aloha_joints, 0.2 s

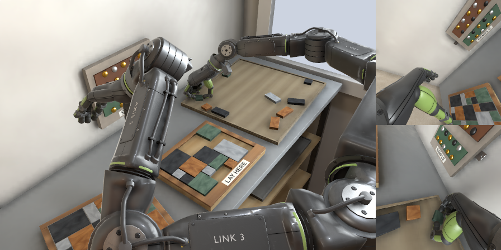R joints 82 39 -91 58 106 -44 -29, 656 -244 8, 3 3 -100, 77 63 4, 14, tips 17 25 106, 18 65 107, 7 43 73, -10 40 65, -22 39 59. L joints 95 49 -64 112 55 -104 44, 513 259 274, 14 30 -94, -99 0 -15, 96, tips 15 12 123, 21 -106 124, 4 -106 125, -13 -107 122, -28 -104 102. Torso joints 368. Base. Camera 45 570 701, 50 -60 -63, -80 -60 -5
[1.663, 0.858, -1.118, 1.952, 0.963, -1.815, 0.770, 1.00, 0.015, 0.012, 0.123, 0.021, -0.106, 0.124, 0.004, -0.106, 0.125, -0.013, -0.107, 0.122, -0.028, -0.104, 0.102, 1.424, 0.682, -1.596, 1.015, 1.851, -0.773, -0.505, 0.15, 0.017, 0.025, 0.106, 0.018, 0.065, 0.107, 0.007, 0.043, 0.073, -0.010, 0.040, 0.065, -0.022, 0.039, 0.059, 0.368, 0.000, 0.000, 0.000]

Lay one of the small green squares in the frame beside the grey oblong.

[1.663, 0.858, -1.118, 1.952, 0.963, -1.816, 0.770, 1.00, 0.015, 0.012, 0.123, 0.021, -0.106, 0.124, 0.004, -0.106, 0.125, -0.013, -0.107, 0.122, -0.028, -0.104, 0.102, 1.429, 0.682, -1.595, 1.016, 1.850, -0.780, -0.502, 0.00, 0.018, 0.033, 0.104, 0.019, 0.058, 0.105, 0.007, 0.043, 0.071, -0.010, 0.040, 0.062, -0.021, 0.040, 0.056, 0.368, 0.000, 0.000, 0.000]
